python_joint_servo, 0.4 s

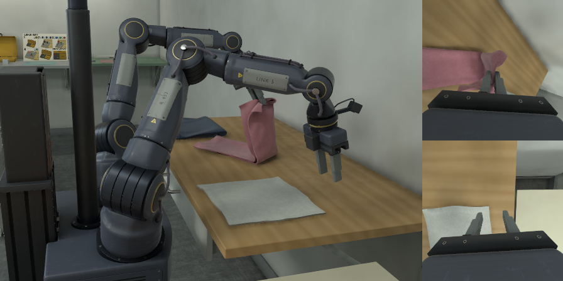R joints -56 56 -95 88 50 72 -41, 534 -221 991, 26 1 -97, 7 -100 0, 45. L joints 26 17 34 82 -21 58 40, 560 260 1069, 46 -20 -86, 45 -79 42, 8. Torso joints 436. Base. Camera -51 -1074 1354, 30 91 -28, 95 -30 3
right.servo_j([-0.970, 0.983, -1.651, 1.529, 0.868, 1.253, -0.710])
right.gripper.move(0.045)
left.servo_j([0.453, 0.288, 0.590, 1.425, -0.366, 1.016, 0.702])
left.gripper.move(0.008)
torso.move(0.436)
base.move(0.000, 0.000, 0.000)

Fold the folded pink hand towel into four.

left.servo_j([0.698, 0.214, 0.610, 1.504, -0.086, 0.968, 0.408])
left.gripper.move(0.006)
